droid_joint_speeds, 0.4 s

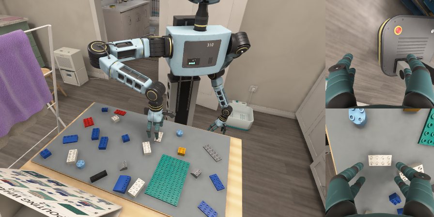R joints 106 78 -124 131 -100 74 -101, 348 -282 882, 0 0 -100, 91 -42 0, 69, tips 19 -43 131, 19 43 132, -19 43 132, -19 -43 132. L joints -35 -7 24 70 -154 43 -134, 59 268 469, 0 -18 -98, 0 -98 18, 112, tips 19 66 131, 19 -66 131, -19 -66 131, -19 66 131. Torso joints 697. Base. Camera 947 -386 1499, -76 17 -62, 20 98 3

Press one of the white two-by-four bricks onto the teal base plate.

[-0.03, -0.01, -0.02, -0.02, -0.03, -0.04, 0.00, 0.37, 0.000, 0.000, 0.000, 0.000, 0.000, 0.000, 0.000, 0.000, 0.000, 0.000, 0.000, 0.000, 0.00, 0.00, 0.00, 0.00, 0.00, 0.00, 0.00, 0.00, 0.000, 0.000, 0.000, 0.000, 0.000, 0.000, 0.000, 0.000, 0.000, 0.000, 0.000, 0.000, 0.000, 0.000, 0.000, 0.000]
